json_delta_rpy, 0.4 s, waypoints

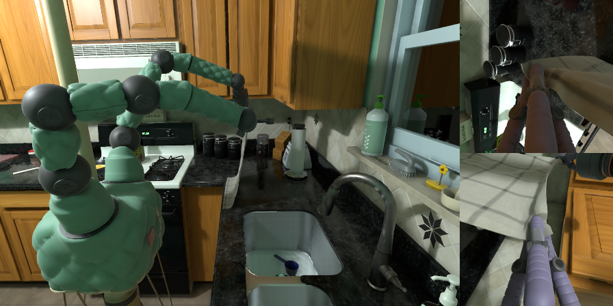R 530 291 640, 7 97 -25, -54 24 81, 4. L 529 622 639, 16 67 -72, 62 -64 -46, 4. Camera 483 -767 842, -3 95 -30, 100 2 -2

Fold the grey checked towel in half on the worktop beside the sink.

{"right": {"position": {"x": 86.1, "y": 0.1, "z": -49.2}, "rotation": {"roll": -0.9, "pitch": 0.7, "yaw": -4.7}, "grip": 0.00}, "left": {"position": {"x": 85.6, "y": 0.3, "z": -49.3}, "rotation": {"roll": -1.3, "pitch": -8.5, "yaw": -0.5}, "grip": 0.00}}
